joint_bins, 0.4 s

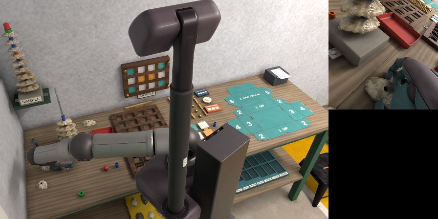R joints -51 92 -37 42 6 69 138, 607 269 -1, 21 1 -98, -4 -100 -2, 29, tips 16 17 108, 16 77 109, 6 44 74, -10 40 66, -22 39 59. Torso joints 810. Base. Camera -425 540 1152, 57 -52 -64, -67 -74 1

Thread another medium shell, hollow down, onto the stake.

129 129 128 127 128 128 128 36 127 129 128 128 126 128 128 128 125 128 128 125 129 128 125 128 128 128 128
